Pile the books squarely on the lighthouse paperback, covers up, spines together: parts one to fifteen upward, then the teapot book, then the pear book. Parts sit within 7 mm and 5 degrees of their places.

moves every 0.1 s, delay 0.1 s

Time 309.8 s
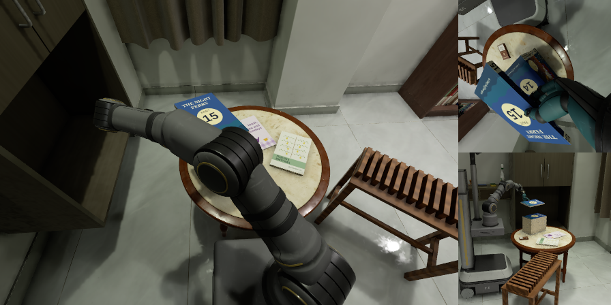C553 R476614362583507555494600496006t512530604i520548605m505548605e502570299

hold
R501507501
R502517501
R503534502500501500500
R504548503500502500500
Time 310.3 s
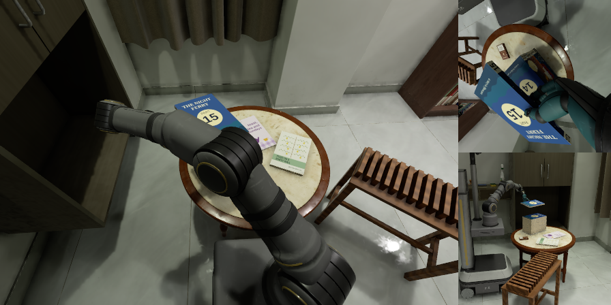C553 R476616362583507555494600496006t512530604i520548605m505548605e502570299

R504556503
R504556503501502500500
R503549502
R501540501
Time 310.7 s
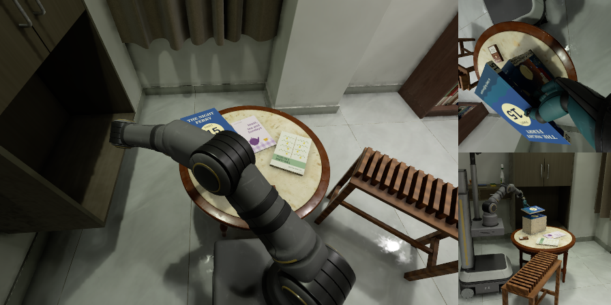C553 R477636363585506553494600497006t512530604i520548605m505548605e498578303

R500529500
R500521499
hold
R501506500499500500500
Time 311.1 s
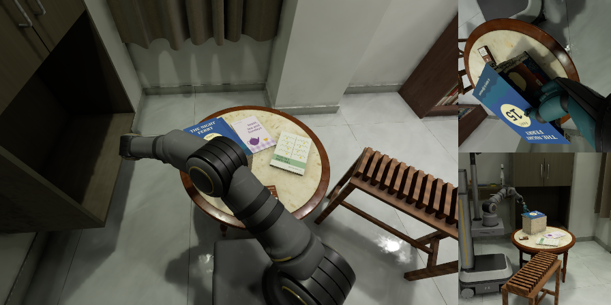C553 R477645363585506552494600497006t512530604i520548605m505548605e497582304

hold
hold
R500499500
Rt501517494i498491496m500493497
R500500500t500506498i499497499m500498499
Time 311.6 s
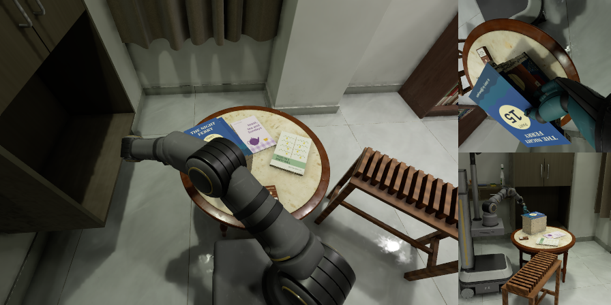C553 R477647363585507552495600496006t512529604i520548605m505548605e496582304

Rt500499500i500501500m500501500
R500501500t500499500i500501500m500501500
Rt500499500i500502500m500502500
Rt500499500i500503500m500503500
R498500498t500495499i500506500m500506500
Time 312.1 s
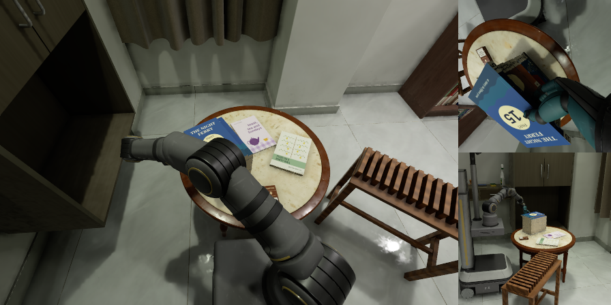C553 R477647363585507552494600496011t512526605i520550605m505550605e496583305

R493500495500498500500t501494499i500506500m500506500
R488499492500497500500
R486498490500494500500t501498500
R486496490500493501500i500501500
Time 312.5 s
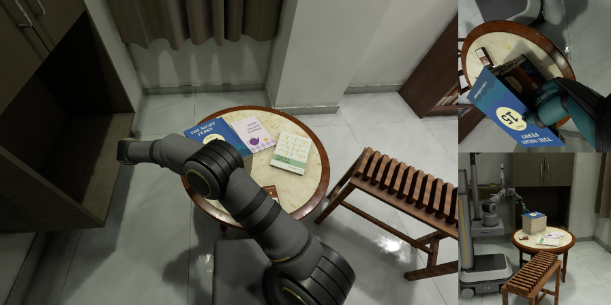C553 R474647361584507554495600496023t513521604i520556605m505556605e495583304

R489489494500491501500t500501500
R493483500500491500500
R500485505500492500500
R505491507500494500500
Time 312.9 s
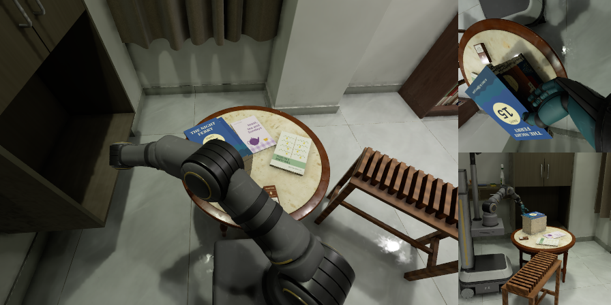C553 R470643360577507563495600496022t513522604i520556605m505556605e496579301

R507497506
R506499505
R504500503
R504499503
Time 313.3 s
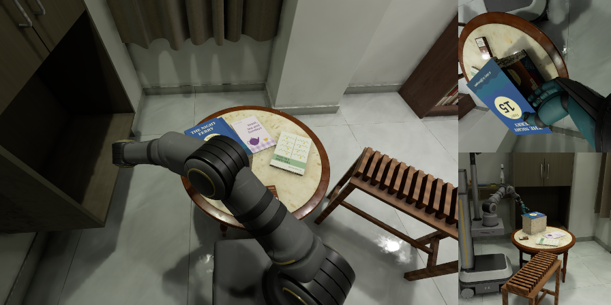C553 R472642362575507565495600496022t513522604i520556605m505556605e497577301

R504499502
R504499503
R504500503
R504500503
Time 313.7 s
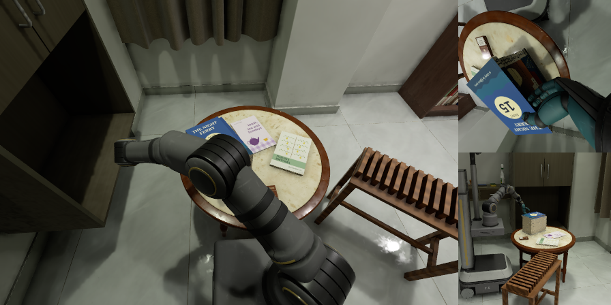C553 R473642363575507565495600496022t513522604i520556605m505556605e498577301

R504500502
R504499502i500501500
R504499502
R504499503
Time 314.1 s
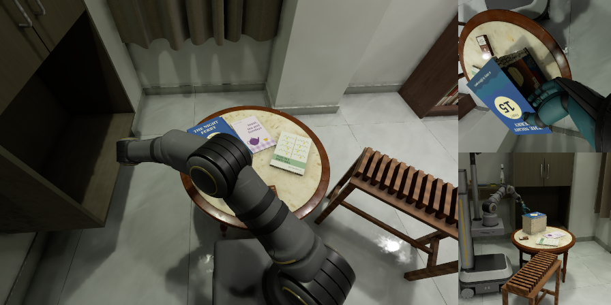C553 R474642363575507565495600496022t513522604i520557605m505556605e498576302

R504500503
R504500503
R504500502
R504499502
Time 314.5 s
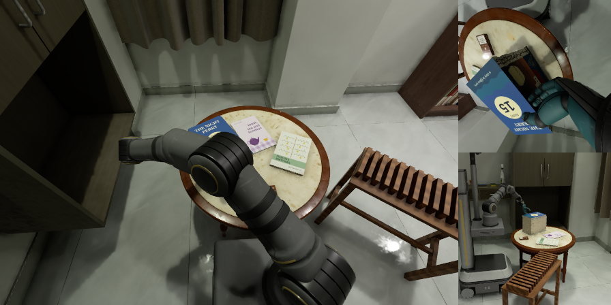C553 R475642364575507565495600496023t513522604i520557605m505556605e499576302

R504499502
R504499503
hold
hold
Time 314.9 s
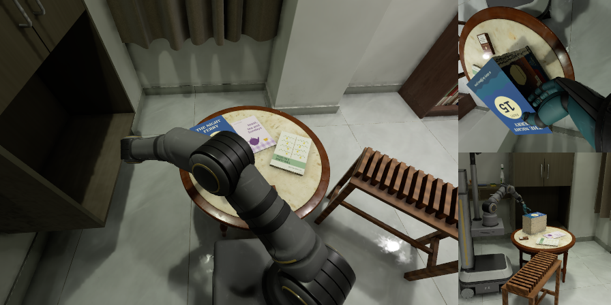C553 R476642365575507565495600495023t513522604i520557605m505556605e499576302

Ri500499500
R501500500
hold
R500499499t500496500i500504500m500504500
R495495495t500491500i500510500m500510500
R490488490t500486500i500515500m500514500
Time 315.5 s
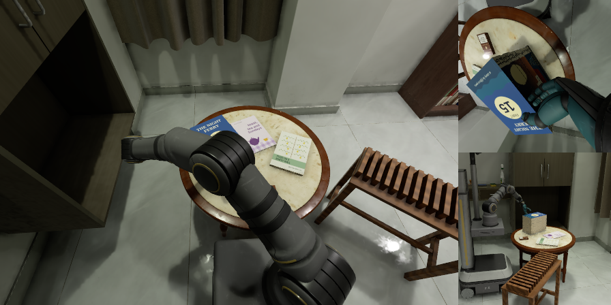C553 R476642364575507565495600496030t513518604i520560605m505560605e499575302

R489468490t500483500i500517500m500517500
R494449493498502502500t500482500i500517500m500518500
R505442497493506507500t500482500i500516500m500518500
R515447501488511513500t500486499i500512499m500513500
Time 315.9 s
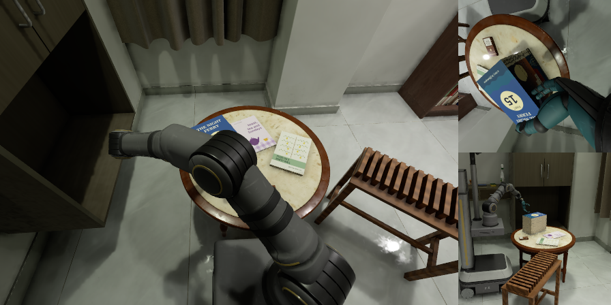C553 R474629362577510564492599493073t513497605i520582606m505582606e502570299

R520462502484514517500
R521476502483516519500
R519488501484517520500
R517495501486518521500
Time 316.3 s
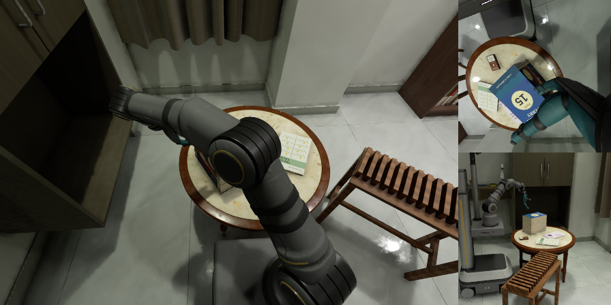C553 R480619361581538545469593478081t513489603i520589604m505589605e510565301

R514499501487519522500
R512501501488519522500
R510502502490520522500
R508502503491521521500
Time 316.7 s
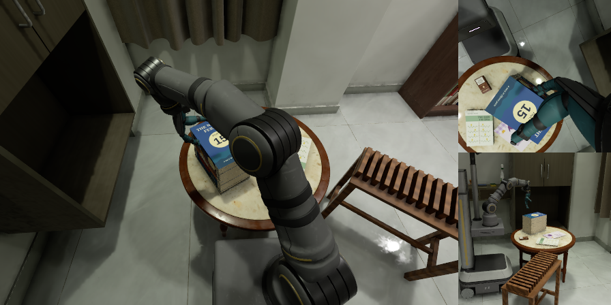C553 R484620361575563520442578476081t513489603i520589604m505589605e517564304

R507502505493522521500
R506502507494522521500
R506501509495523521500
R506501512496524520500
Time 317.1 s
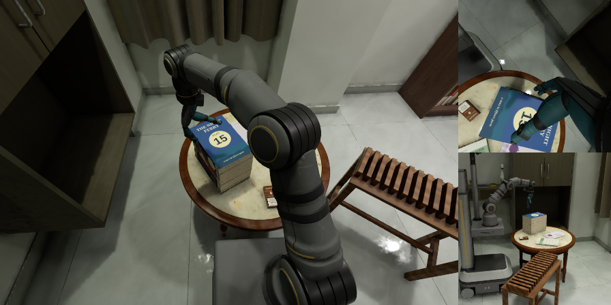C553 R485622362562578500422561487081t513489603i520589604m505589605e523563306

R506501514497524519500
R507501517498525519500
R508501519499525518500
R510501522499526518500
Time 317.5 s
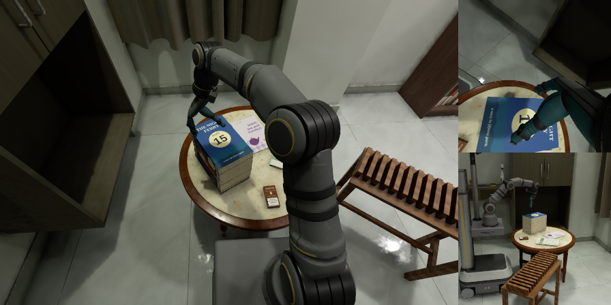C553 R487623367537591480409540513081t513489603i520589604m505589605e531561307

R512502523500526517500
R515502525500527516500
R517503527501527515500
R520504528501527514500
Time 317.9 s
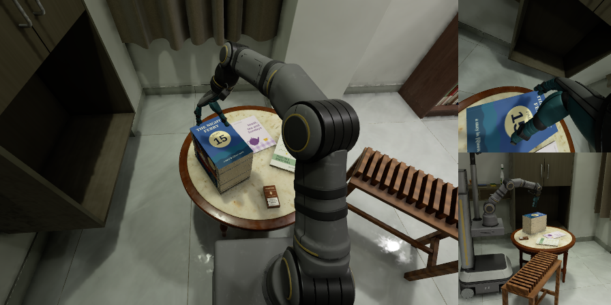C553 R490624374511595472412522541081t513489603i520589604m505589605e537561307

R523505529501528514500
R527506529501529513500
R531508530502529512500
R533510529502529511500
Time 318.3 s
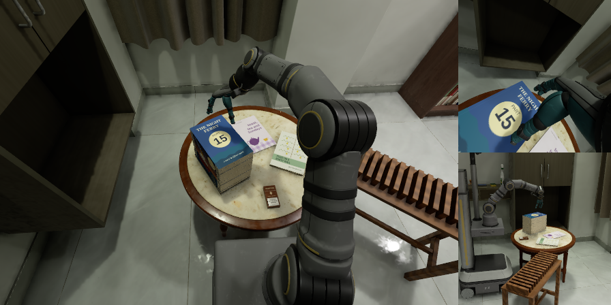C553 R496625383490596473425510566081t513489603i520589604m505589605e541561307

R537512529502529511500
R540514527501529510500
R544517526501530510500
R546520524501530509500
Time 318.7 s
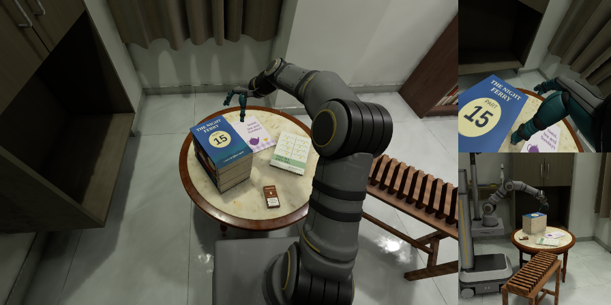C553 R510630394468593483455501589081t513489603i520589604m505589605e548561307

R550524523501530508500
R552528520500530508500
R555533517500530507500
R556539514500530507500
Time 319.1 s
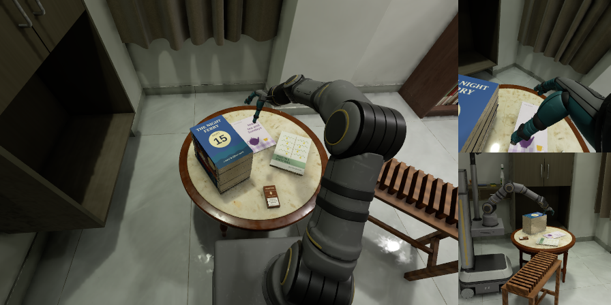C553 R524638401456590495485498599081t513489603i520589604m505589605e553563307

R558547511499530507500
R557552509499529507500
R548558506499524505500
R536559504499518503500
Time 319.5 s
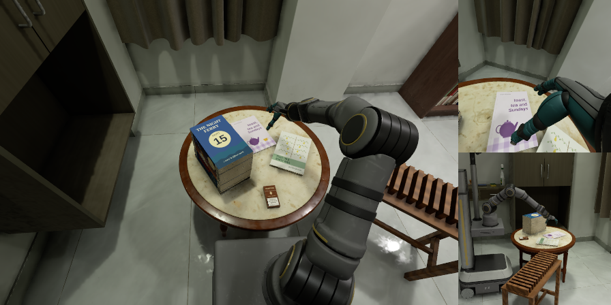C553 R545656406450585513523499597081t513489603i520589604m505589605e566572310

R521551502499511502500
R510538501500505501500
R503521501
hold
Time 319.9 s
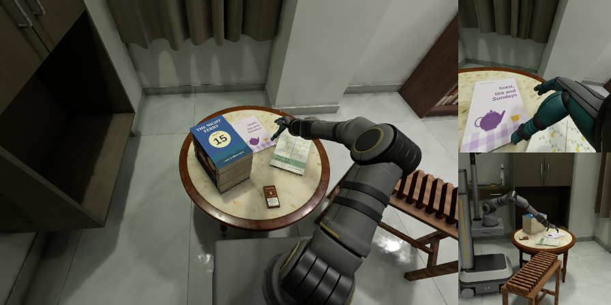C553 R551670407449585517532500595081t513489603i520589604m505589605e575582312

R500502500
hold
R500500500
hold
hold
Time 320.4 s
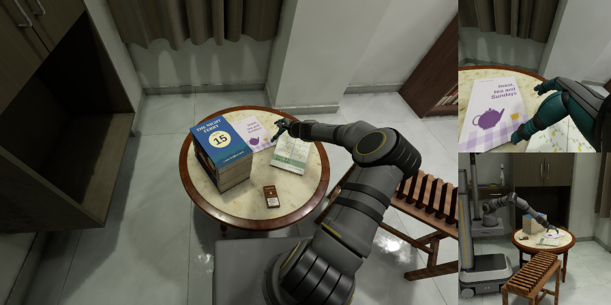C553 R551671407450585517532500595081t513489603i520589604m505589605e577585312

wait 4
R499500500
hold
hold
hold
R500508499
R499518499
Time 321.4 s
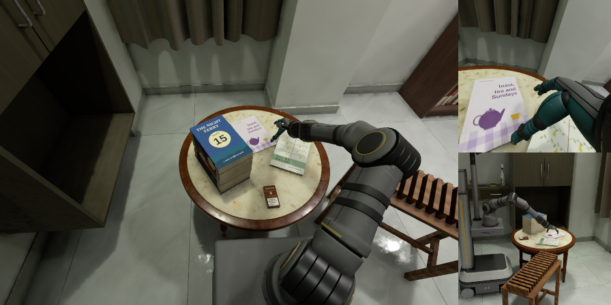C553 R550672407450585517532500595081t513489603i520589604m505589605e577585312

R499529499
R499533500
R502532499
R505526498
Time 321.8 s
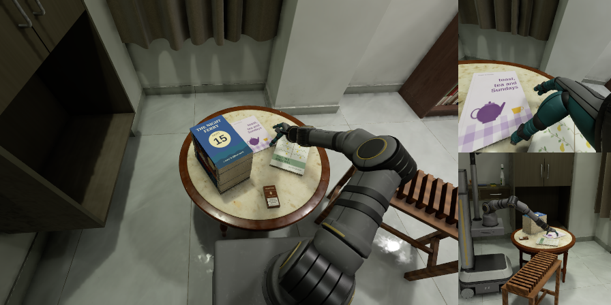C553 R550679406450585517532500595081t513489603i520589604m505589605e580593313

R513516495
R522508491
R531502488
R535501486
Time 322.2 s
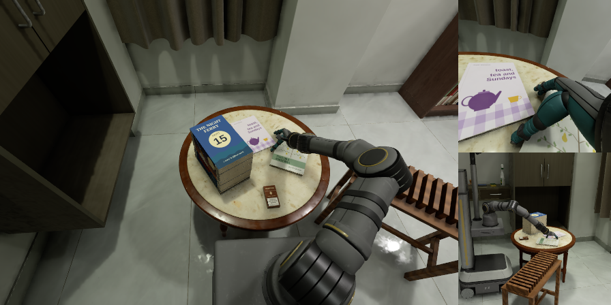C553 R555686405450585517532500595081t513489603i520589604m506590605e585599310

R538501485
R537501485t499500500
R534500486
R528500489
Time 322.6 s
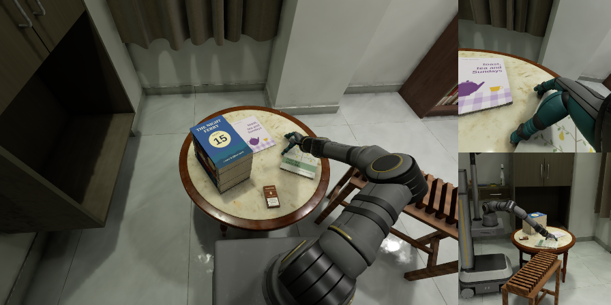C553 R567686400450585517532499595081t513489603i520589604m507590605e589598306

R519500493m498499500
hold
Rt498500500m498499500
hold
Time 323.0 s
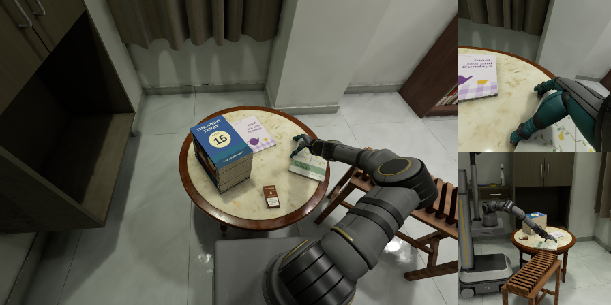C553 R573686398450585517532500595081t514489603i520589604m506590605e590597304

hold
hold
Rm498500500
hold
R495496501t501500500
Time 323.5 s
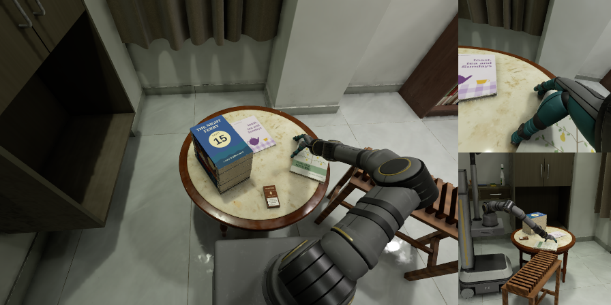C553 R573686398450585517532500595081t512489603i520589604m506590605e590597304

R490489504
R488473505500499499500
R491458505501497498500m501500500
R494452506503491493500
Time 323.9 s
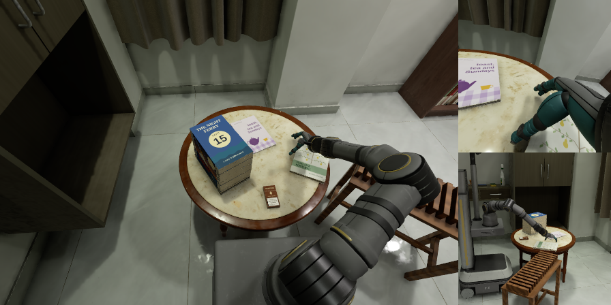C553 R570679399450585517531499595081t513490603i520589604m504590605e588591305

R495456509506485488500
R494465512508479484500
R494472514509477483500
R494477514509476482500
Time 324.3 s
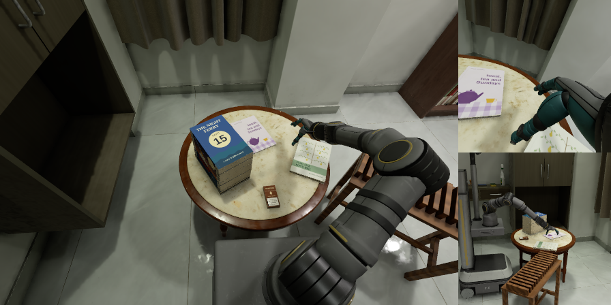C553 R569667402460590515513490599081t513490603i520589604m505590605e584583305

R494478514509476481500
R494478513509476481500
R494478512510476481500
R495478511510476481500
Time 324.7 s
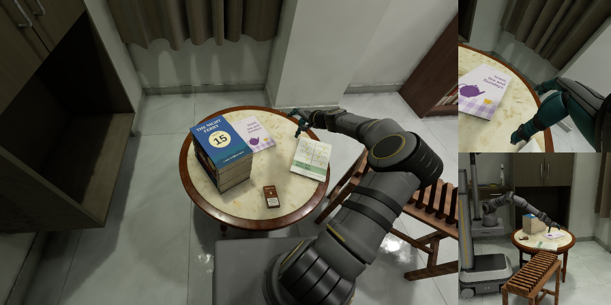C553 R567660406476596516482480596081t513490603i520589604m505590605e581582307

R495477511510476481500
R494477511509477480500
R495476511509477480500
R495476510510477480500
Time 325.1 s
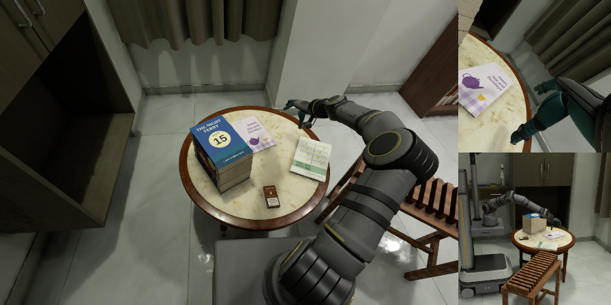C553 R566652410493597522451477584081t513490603i520589604m505590605e579580308

R495476510510477481500
R495476509509477480500
R495476509509478480500
R495475508509478480500
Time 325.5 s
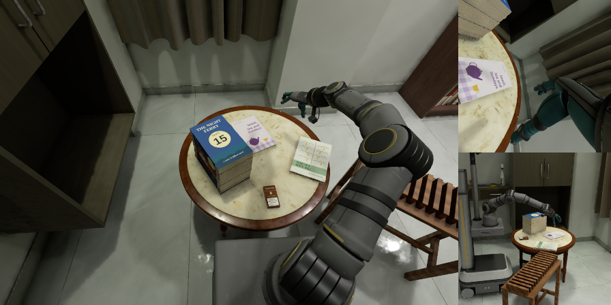C553 R565643414510593535423485562081t513490603i520589604m505590605e575579309

R495475508509478480500
R496478507508481483500
R496483505506485487500
R498490503504491492500
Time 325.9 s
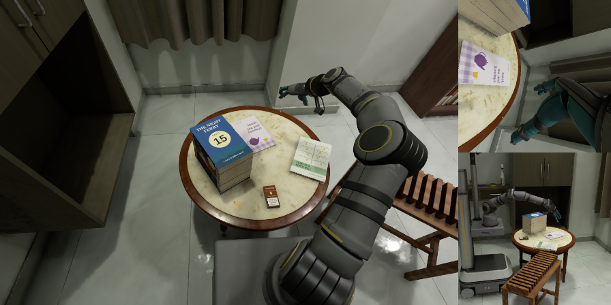C553 R564635417519586547409498541081t513490603i520589604m505590605e573578310

hold
hold
hold
hold
B498497499
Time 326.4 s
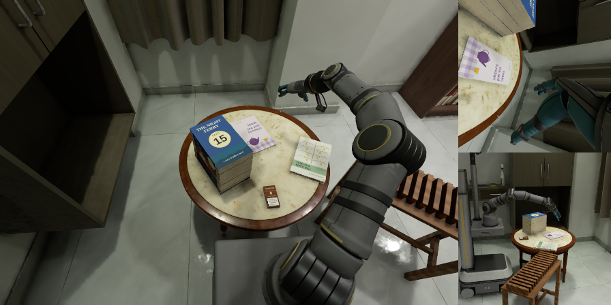C553 R563634417520585549407500538081t513490603i520589604m505590605e573577310

B495491498
B491484496
B487476494
B483469492
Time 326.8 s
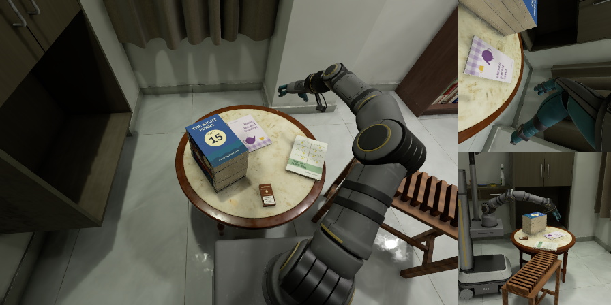C553 R563634417520585549407500538081t513490603i520589604m505590605e573577310

B479463490
B475457489
B472451487
B469446486
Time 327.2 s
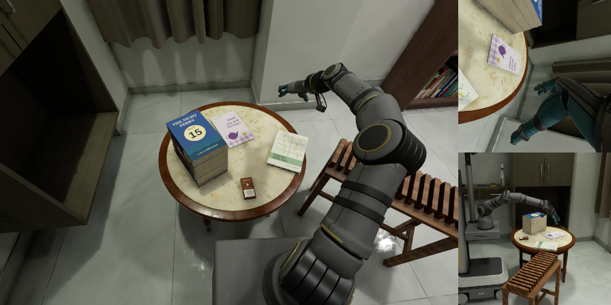C553 R563634417520585549407500538081t513490603i520589604m505590605e570577312

B467443485
B465440484
B464438483
B463436483
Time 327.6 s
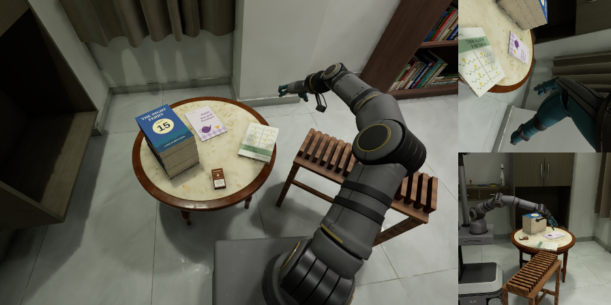C553 R563634417520585549407500538081t513490603i520589604m505590605e573577310

B462435483
B463436483
B464437484
B465439485
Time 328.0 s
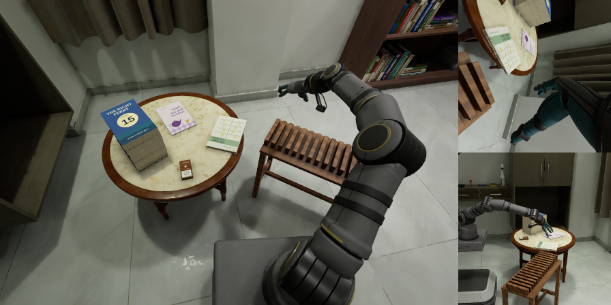C553 R563634417520585549407500538081t513490603i520589604m505590605e569578312

B466442485
B469447485
B472451487
B475456489
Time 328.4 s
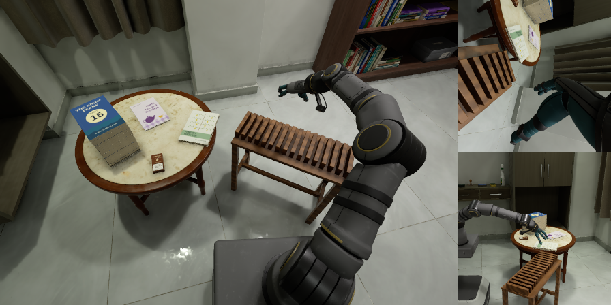C553 R563634417520585549407500538081t513490603i520589604m505590605e573578310

B478462490
B482469491
B486476493
B490483496
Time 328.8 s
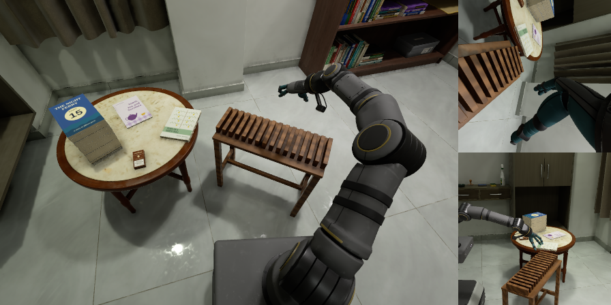C553 R563634418520585549407500538081t513490603i520589604m505590605e571578311

B495490498
B499495500
B500496502
B500493505
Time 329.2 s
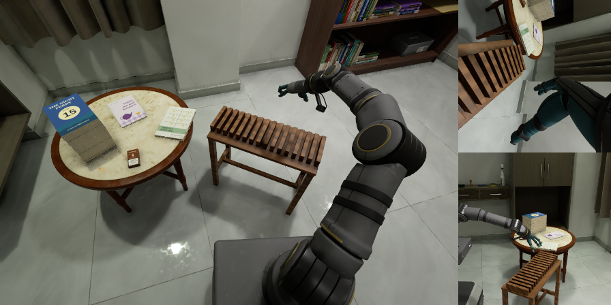C553 R563634417520585549407500538081t513490603i520589604m505590605e573578310

B501487507
B502482510
B502477513
B502473516
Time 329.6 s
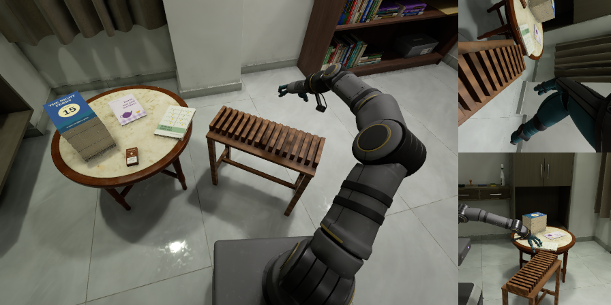C553 R563634417520585549407500538081t513490603i520589604m505590605e572577310

B502469518
B503465521
B504460523
B504456526
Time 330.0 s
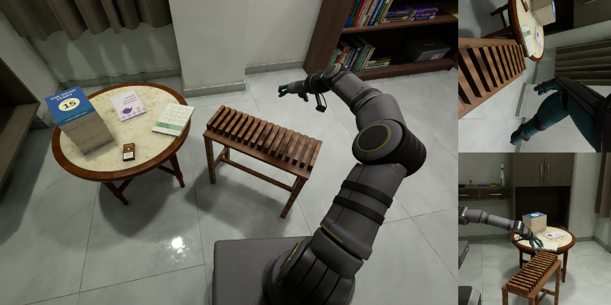C553 R563634417520585549407500538081t513490603i520589604m505590605e573577310

B504452528
B505449530
B506445532
B506442534
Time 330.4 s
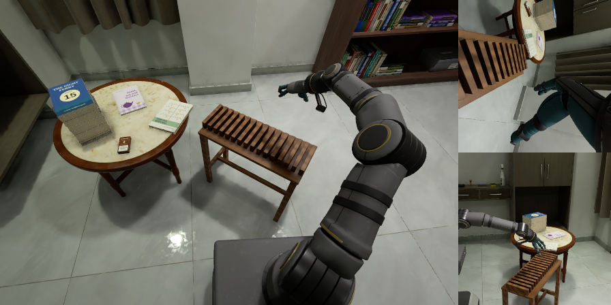C553 R563634417520585549407500538081t513490603i520589604m505590605e573577310

B506439536
B506436537
B507433539
B507431541
